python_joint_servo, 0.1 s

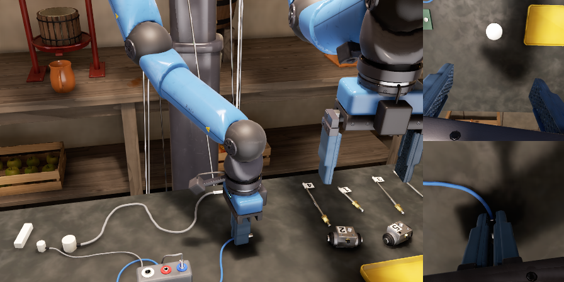R joints -36 27 52 0 -79 -67, 486 84 20, 0 0 -100, -97 -23 0, 9. L joints 0 49 66 0 -115 0, 683 216 312, 0 0 -100, 0 100 0, 94. Torso joints 821. Camera 1141 -13 633, -86 5 -51, 5 100 1
right.servo_j([-0.637, 0.472, 0.912, -0.002, -1.380, -1.166])
right.gripper.move(0.009)
left.servo_j([0.000, 0.859, 1.146, 0.000, -2.006, 0.000])
left.gripper.move(0.094)
torso.move(0.821)

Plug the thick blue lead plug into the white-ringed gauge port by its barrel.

right.servo_j([-0.653, 0.412, 1.060, -0.051, -1.411, -1.162])
right.gripper.move(0.006)
left.servo_j([0.000, 0.857, 1.153, 0.000, -2.009, 0.001])
